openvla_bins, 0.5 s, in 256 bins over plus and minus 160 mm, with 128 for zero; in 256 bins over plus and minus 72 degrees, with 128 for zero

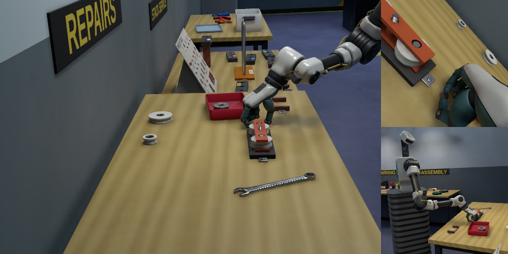R 201 4 1580, 4 94 33, -98 10 -17, 4, tips 18 33 106, 18 60 108, 7 44 65, -9 40 58, -21 40 53. Base. Camera 534, -4 -94 -33

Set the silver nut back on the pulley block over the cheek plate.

128 120 125 128 128 128 0 128 128 128 128 128 128 128 129 127 127 130 127 128 129 127 128 128 128
